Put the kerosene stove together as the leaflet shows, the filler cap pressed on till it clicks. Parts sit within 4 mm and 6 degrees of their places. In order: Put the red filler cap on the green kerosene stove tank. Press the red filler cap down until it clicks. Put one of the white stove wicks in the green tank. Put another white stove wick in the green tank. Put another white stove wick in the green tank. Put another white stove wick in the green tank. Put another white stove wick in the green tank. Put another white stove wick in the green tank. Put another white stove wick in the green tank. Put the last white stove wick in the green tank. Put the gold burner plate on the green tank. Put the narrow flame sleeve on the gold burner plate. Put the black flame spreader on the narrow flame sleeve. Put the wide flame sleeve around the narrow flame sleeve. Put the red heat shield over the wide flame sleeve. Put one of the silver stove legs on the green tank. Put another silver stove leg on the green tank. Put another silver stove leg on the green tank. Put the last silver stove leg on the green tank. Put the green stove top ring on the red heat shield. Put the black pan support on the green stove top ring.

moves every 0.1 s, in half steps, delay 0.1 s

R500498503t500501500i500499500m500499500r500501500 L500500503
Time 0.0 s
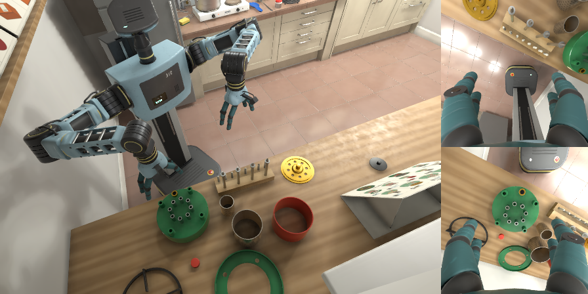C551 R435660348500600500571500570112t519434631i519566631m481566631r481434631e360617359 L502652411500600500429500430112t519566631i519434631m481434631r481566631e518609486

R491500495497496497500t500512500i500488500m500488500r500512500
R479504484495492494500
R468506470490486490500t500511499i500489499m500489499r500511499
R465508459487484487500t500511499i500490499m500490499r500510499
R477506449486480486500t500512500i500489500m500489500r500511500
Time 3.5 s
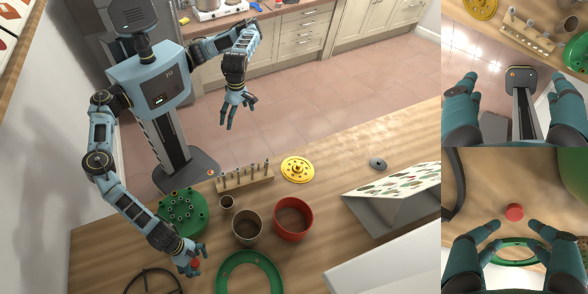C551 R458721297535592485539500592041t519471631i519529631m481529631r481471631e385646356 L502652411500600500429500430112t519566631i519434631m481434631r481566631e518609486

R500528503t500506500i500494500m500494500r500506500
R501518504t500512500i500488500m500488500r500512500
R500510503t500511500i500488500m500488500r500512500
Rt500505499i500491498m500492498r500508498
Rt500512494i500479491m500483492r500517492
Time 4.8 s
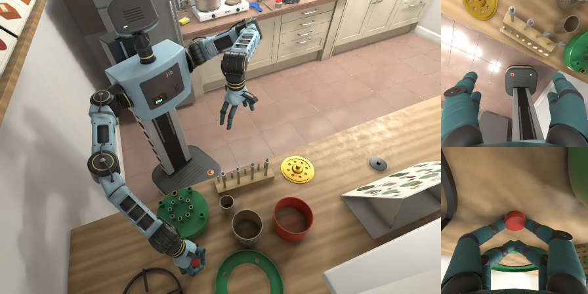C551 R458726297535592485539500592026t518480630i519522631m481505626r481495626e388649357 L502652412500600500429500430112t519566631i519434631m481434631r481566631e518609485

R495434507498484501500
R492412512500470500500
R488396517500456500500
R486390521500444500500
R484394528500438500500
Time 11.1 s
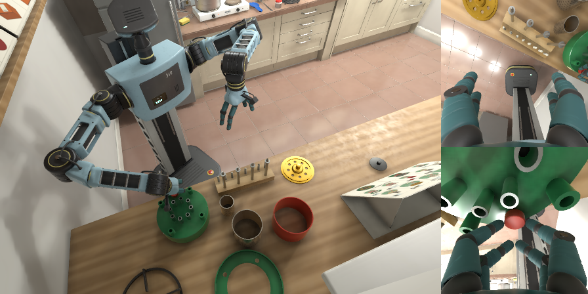C551 R430709367497590543400500493035t518475630i519526631m481511627r481489627e358641356 L502652411500600500429500430112t519566631i519434631m481434631r481566631e518609485

R498482501t500504500i500495500m500501502r500499502
R500484503t500508500i500492500m500502501r500498501
Rt500508498i500489497m500489496r500511496
Rt500503501i500497501m500501501r500499501
R500500503t500501501i500499501m500502501r500498501
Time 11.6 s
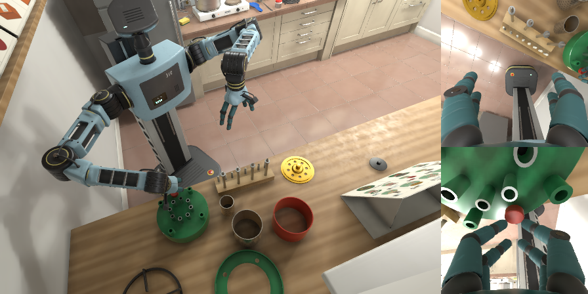C551 R430706367497590543400500493016t518484630i519516630m481511630r481489630e358640356 L502652411500600500429500430112t519566631i519434631m481434631r481566631e518609485

R500502503t500507498i500491497m500493497r500507497
R498506501t500502500i500499500m500504501r500496501
R498508501i500501501
R498512501
R500514503
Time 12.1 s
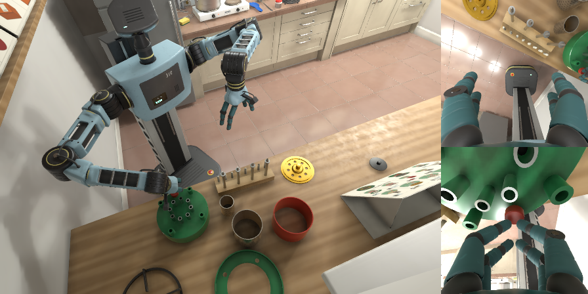C551 R430706367497590543400500493008t518488630i519512630m481511630r481489630e358640356 L502652411500600500429500430112t519566631i519434631m481434631r481566631e518609485

R500518503t501497501i500503502
R500518503
Ri500504502
Rt501496502
Ri500505502
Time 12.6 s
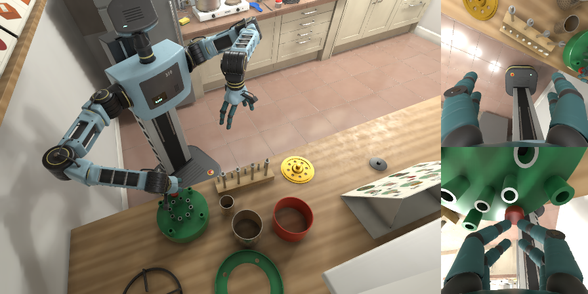C551 R430707367497591542400500493008t518488630i519512630m481514631r481486631e359640356 L501652412500600500429500430112t519566631i519434631m481434631r481566631e518609485

Rt501495502i500505503
Ri500506503
R498512501
R498506501t501494503i500506504
R498500501t501479502i500521503m500513500r500487500
R498496501t501474501i500526502m500514500r500486500
Rt500481500i500528501
Rt500499499i500511500
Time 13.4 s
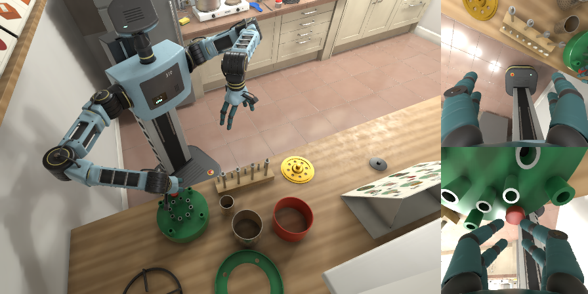C551 R431707367497590543400500493045t519467632i519529632m481524631r481476631e358640356 L502652411500600501429500430112t519566631i519434631m481434631r481566631e518609485

R498500504t500506499i500497499
R500510503i500492499
R500516503
R500518503
R500516503t500511500i500489500m500489500r500511500
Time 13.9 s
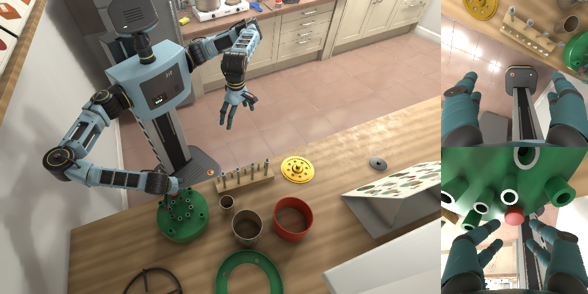C551 R430708367497590543400500493042t519471631i519529631m481528631r481472631e359641356 L502652411500600500429500430112t519566631i519434631m481434631r481566631e518609485

Ri500488500
R500506503i500492500m500493500r500507500
Rt500504498i500491497m500493497r500507497
Rt500513495i500478491m500482492r500518492
R498502501t500521491i500466483m500472485r500528485
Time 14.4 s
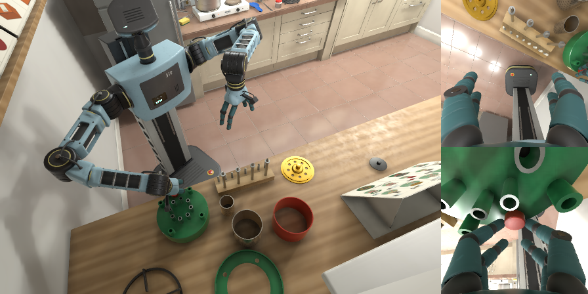C551 R430710367497590543400500493028t519478631i519523632m481518630r481482630e359641356 L502652412500600500429500430112t519566631i519434631m481434631r481566631e518609485

hold
Rt500524490i500465482m500483490r500517490
Rm500483491r500517491
R500498500
R500496500
R500494500
hold
R500494500
Rt500522491
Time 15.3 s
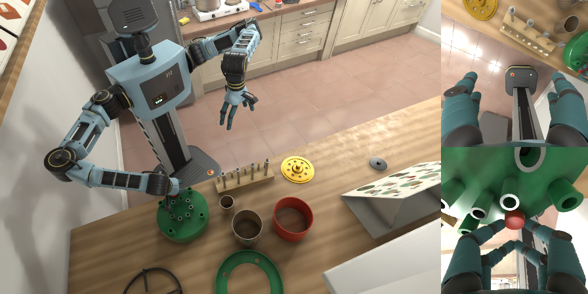C551 R430710367497590544400500493026t519480630i519521631m481505626r481495626e359641356 L502652411500600500429500430112t519566631i519434631m481434631r481566631e518609485

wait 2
Rt500512496i500481493m500491495r500509495
Rt500501500i500501500m500500499r500500499
Rt500498500i500502500m500502500r500498500
Rt500496500i500504500m500504501r500496501
Rt500493500i500506500m500513503r500487503
Rt500493500m500516503r500484503
Rt500498500i500502499m500515503r500485503
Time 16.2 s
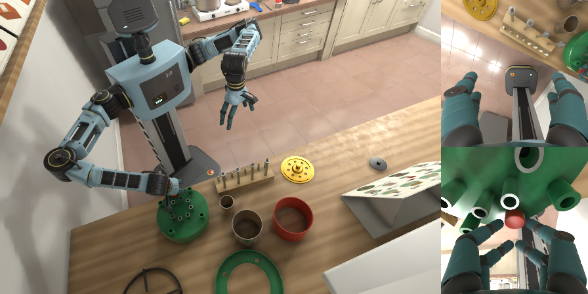C551 R431709367497590543400500493036t519475630i519526631m481511627r481489627e359641356 L502652411500600500429500430112t519566631i519434631m481434631r481566631e518609485

Rm500510502r500490502
R500490503i500499500m500506502r500494502 L497498505500492500500
R500472503m500504501r500496501 L493496508501480502500
R500454503t500500501 L487492513503464503500
R499442506 L483488517503450503500
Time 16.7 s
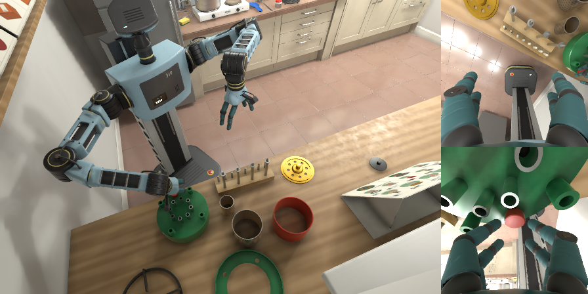C551 R431708367497590543400500493040t519472630i519528631m481526631r481473631e359640356 L501652412500600501431500427112t519566631i519434631m481434631r481566631e518608486

R505442516497500500500 L482486519502440506500
R515450534493502501500 L486488521502438506500
R524466555489502499500t500506500i500495500m500496500r500504500 L495490522502436506500
R533484573486504498500 L506492526502436506500
R544498590483504498500t500506500i500495500m500496500r500504500 L518492532502434506500
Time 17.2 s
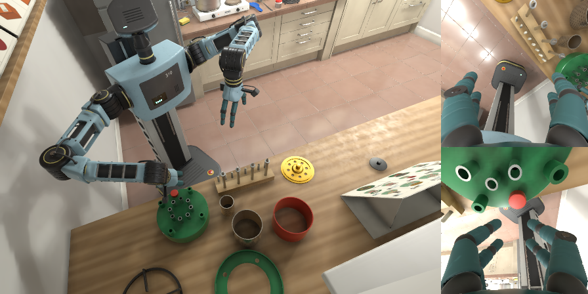C551 R433698372498592539400500494034t519475631i519526631m481526631r481474631e359637356 L499649415496600501467500406112t519566631i519434631m481434631r481566631e518607489

R554502603482504499500t500504500i500495500m500496500r500504500e565488488 L526494536501434507500e508496542
R563502613480504501500i500496500m500496500r500504500e589484490 L533496538501434507500e509498549
R568498620479506499500i500499500m500499500r500501500 L537496540501434507500
R572496624480506498500t500505499i500494499m500495499r500505499 L541498541501434507500
R572494624480506498500t500501500i500499500m500498500r500502500 L544498542499434506500
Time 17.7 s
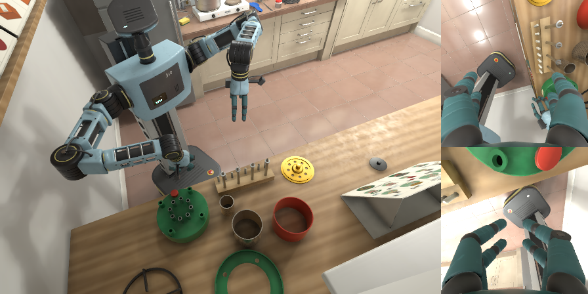C551 R443698390498596528400499496024t519480631i519520631m481521631r481479631e371635354 L503649421491600499508500400112t519566631i519434631m481434631r481566631e519606496

R574492623480506498500 L547498542498434507500
R572492622480506498500 L548498541497434505500
R570492616482506499500e643476549 L550500542497434505500
R563492603483504498500 L551500544497434505500
R552492587486504498500 L552500543497434505500
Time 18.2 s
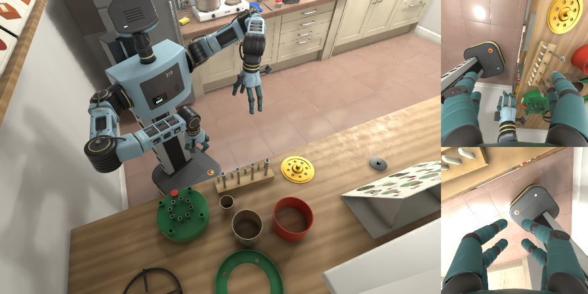C551 R458697413499599514400499500021t519482631i519519631m481519631r481481631e398632359 L513648429489599493551500414112t519566631i519434631m481434631r481566631e521609508

R541494567490502498500 L554500544497434505500
R528496547493502498500 L552500543497434503500
L552500543497436503500
R504498512 L549500538497440503500
L542500533497448503500
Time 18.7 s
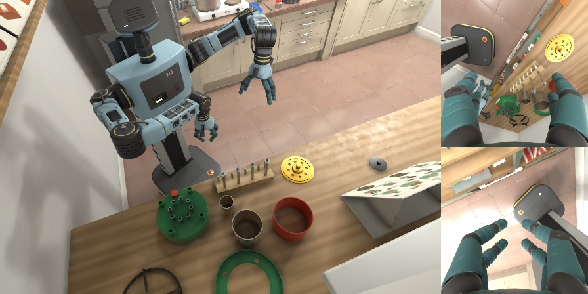C551 R466696426499600507400499502021t519482631i519519631m481519631r481481631e414629368 L524649437490598485584500445112t519566631i519434631m481434631r481566631e521612519

L530498525497462500500e493506526
hold
L505498506
hold
L497500500500500500500
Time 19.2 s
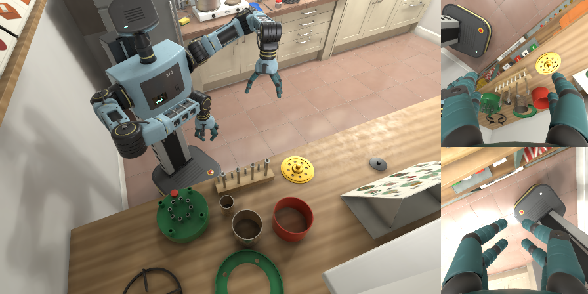C551 R466696427500600507400500502021t519482631i519519631m481519631r481481631e414629368 L530649442494598481595500468112t519566631i519434631m481434631r481566631e520614525

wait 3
L496498501
R496500498 L494496499
hold
hold
L496498501
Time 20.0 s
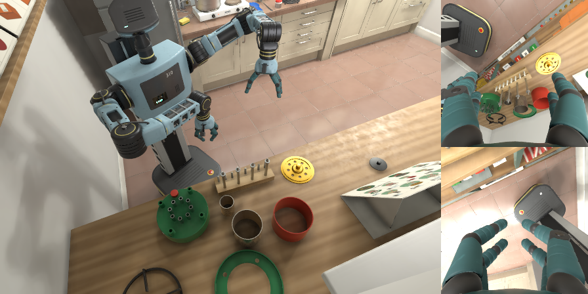C551 R466696426500600507400500502021t519482631i519519631m481519631r481481631e414629368 L530649442494598481595500467112t519566631i519434631m481434631r481566631e520614525

hold
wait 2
B501504496
B503512489
B506521479
B509529471
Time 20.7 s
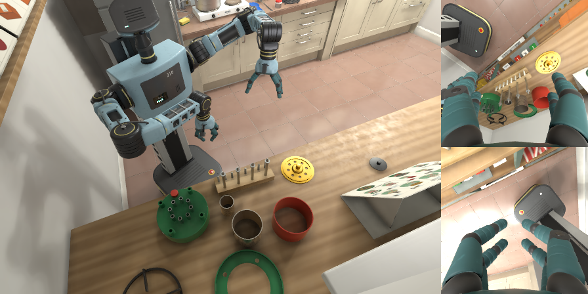C551 R467696426500600507400500504021t519482631i519519631m481519631r481481631e415629369 L531648440494598482594500465112t519566631i519434631m481434631r481566631e523614524

B512537464
B514545457
B516551451
B518555445
B520559441
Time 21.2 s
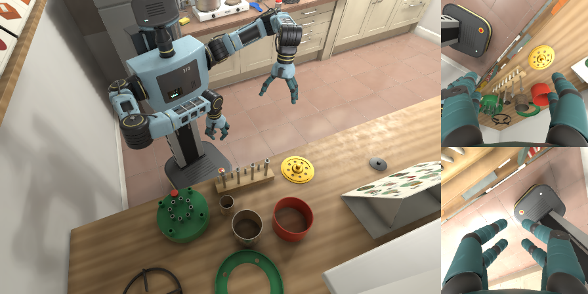C551 R480696427501600507402500519021t519482631i519519631m481519631r481481631e419630377 L546649432491598483588500452112t519566631i519434631m481434631r481566631e547614517

B521563438
B522565437
B522565436
B522565436
B521563437
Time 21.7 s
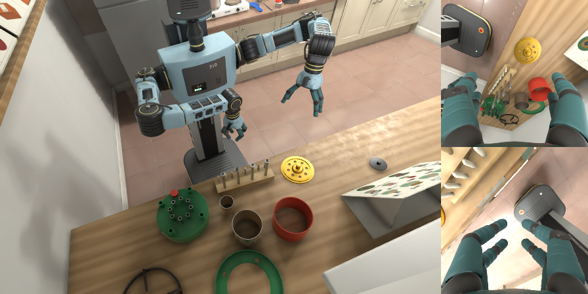C551 R501696424503600506410500543021t519482631i519519631m481519631r481481631e430629392 L566649413486598486573500432112t519566631i519434631m481434631r481566631e591614492

B520560441
B519556445
B517551450
B514545456
B512538463
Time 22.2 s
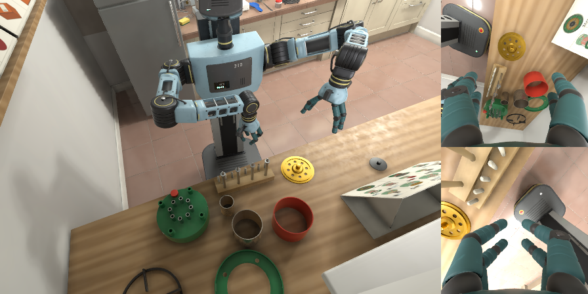C551 R516696419504600506419500558021t519482631i519519631m481519631r481481631e438629399 L577649396484598488560500420112t519566631i519434631m481434631r481566631e613614472

B509530470
B507522478
B504513487
hold
hold
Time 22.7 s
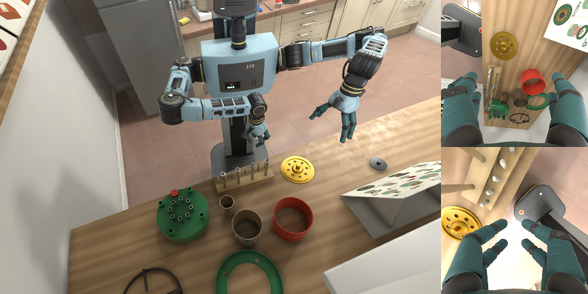C551 R522696415504600505424500565021t519482631i519519631m481519631r481481631e444629403 L581649387483598490553500415112t519566631i519434631m481434631r481566631e625614458

hold
hold
hold
hold
hold
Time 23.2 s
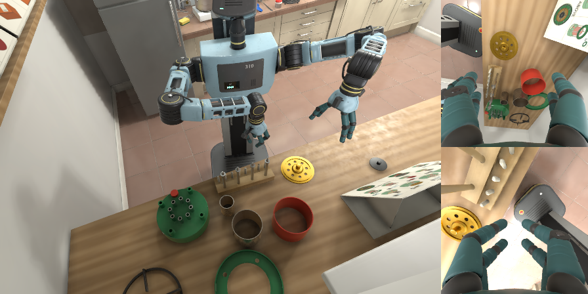C551 R522696415504600505424500565021t519482631i519519631m481519631r481481631e444629403 L581649387483598490553500415112t519566631i519434631m481434631r481566631e626614458

hold
R511506494 L497498503
R526514484
R543526470
R551536459
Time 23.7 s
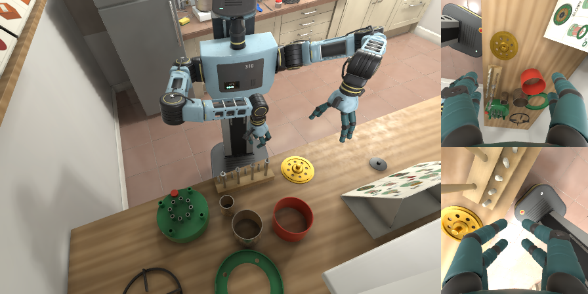C551 R524697414504600505424500565021t519482631i519519631m481519631r481481631e446630402 L581649387483598490553500415112t519566631i519434631m481434631r481566631e626614458

R553540447
R546542442
R533536445
R519528454
R507518471
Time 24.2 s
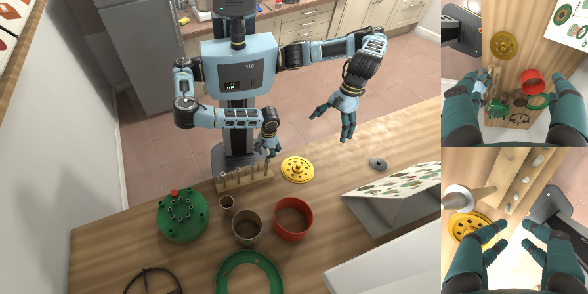C551 R533705404504600506424499565021t519482631i519519631m481519631r481481631e455635402 L581649387483598490553500415112t519566631i519434631m481434631r481566631e626614458

hold
hold
hold
hold
R498518501500500497500
R501536502
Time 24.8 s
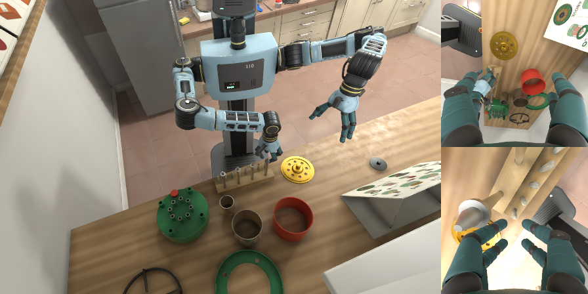C551 R534707401504600505424500565021t519482631i519519631m481519631r481481631e456637403 L581649387483598490553500415112t519566631i519434631m481434631r481566631e626614458

R500548503
R500546503t500506499i500495500m500496500r500504500
R500534503
Rt500505500i500495500m500496500r500504500
R498508501t500504500i500495500m500496500r500504500
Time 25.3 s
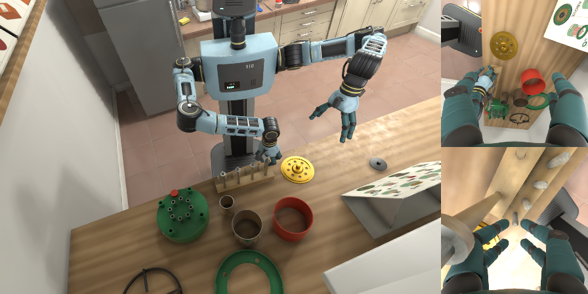C551 R534714401505600506424500565014t519486631i519516631m481517631r481483631e457641403 L581649387483598490553500415112t519566631i519434631m481434631r481566631e626614458

Rt500504500i500495500m500496500r500504500
Rt500505500i500495500m500496500r500504500
Rt500499500i500501500m500496500r500504500
Rm500496501r500504501
Ri500500499m500496500r500504500
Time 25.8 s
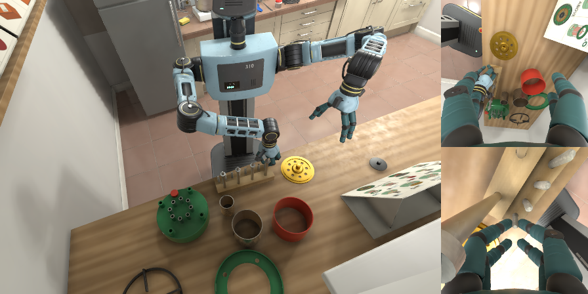C551 R534715401505600505424500565007t519490631i519513632m481511631r481489631e457641403 L581649387483598490553500415112t519566631i519434631m481434631r481566631e626614458

Rm500495500r500505500
Rt500501500i500498500m500499500r500501500
R497488503t500505498i500492497m500494497r500506497
R497472503t500509497i500486495m500488494r500512494
R498454501t500511495i500484492m500485492r500515492
